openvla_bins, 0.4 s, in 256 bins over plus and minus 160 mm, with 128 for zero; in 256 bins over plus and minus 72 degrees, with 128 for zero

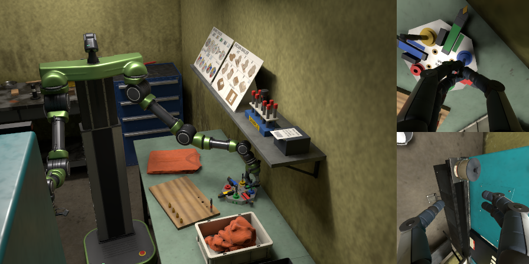R -618 466 1598, 19 95 -24, 19 -28 -94, 70, tips 0 -44 146, 12 43 147, -12 43 147. L 309 302 2223, -1 84 54, 76 35 -54, 0, tips 0 6 144, 12 -9 146, -12 -1 144. Base. Camera 1386, -1 -89 -46

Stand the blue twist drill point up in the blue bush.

128 128 128 128 128 128 142 128 128 128 128 128 128 128 128 128 129 135 131 128 128 128 0 128 128 128 128 128 128 128 128 128 128 128 128
